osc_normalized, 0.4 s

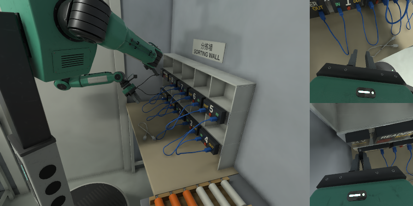R 762 39 267, 46 -32 -83, -57 -82 1, 12. L 502 -16 141, 26 -59 -77, -91 -41 1, 26. Base. Camera -240 -762 605, 71 57 -42, 63 -77 1

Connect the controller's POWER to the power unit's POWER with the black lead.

[0.064, -0.049, -0.002, -0.006, -0.003, 0.007, 1.00, 0.000, 0.000, 0.000, 0.000, 0.000, 0.000, 0.53, 0.000, 0.000, 0.000]
